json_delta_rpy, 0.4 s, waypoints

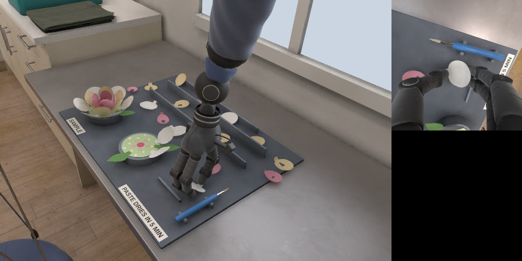R 369 -604 35, -18 3 -98, -97 17 18, 35, tips 0 -29 176, 15 28 177, -15 29 177. Base. Camera -132 -900 634, 69 41 -60, 53 -85 3

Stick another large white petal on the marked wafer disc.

{"arm": {"position": {"x": 1.3, "y": -0.5, "z": 11.4}, "rotation": {"roll": -0.9, "pitch": -5.7, "yaw": 0.1}, "grip": 0.17, "thumb": {"thumb_x": 0.0, "thumb_y": 4.9, "thumb_z": 0.9}, "index": {"index_x": 0.0, "index_y": -4.4, "index_z": 1.0}, "middle": {"middle_x": 0.0, "middle_y": -8.5, "middle_z": 1.0}}}
